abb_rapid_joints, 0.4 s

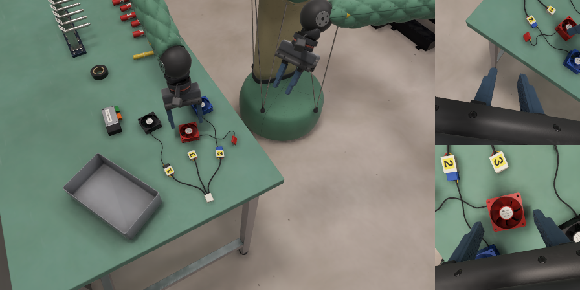R joints -3 115 -27 112 99 -40 21, 583 -707 906, 24 -2 -97, -9 -100 0, 78. L joints 90 -1 -90 99 63 -64 48, 634 -414 1007, 31 -50 -81, -85 -53 0, 33. Torso joints 637. Camera 1214 -788 1720, -53 15 -84, 32 95 -3
T_ROB_R: MoveAbsJ [-3.0,115.3,-27.3,112.0,99.1,-40.3,20.7], vmax, fine, tool0;
T_ROB_R: g_MoveTo 77.9;
T_ROB_L: MoveAbsJ [89.9,-1.0,-90.4,99.0,63.2,-63.5,48.3], vmax, fine, tool0;
T_ROB_L: g_MoveTo 32.7;
Set_torso [637.4];

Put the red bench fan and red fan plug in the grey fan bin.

T_ROB_R: MoveAbsJ [-3.4,115.1,-26.9,111.8,98.8,-40.4,20.9], vmax, fine, tool0;
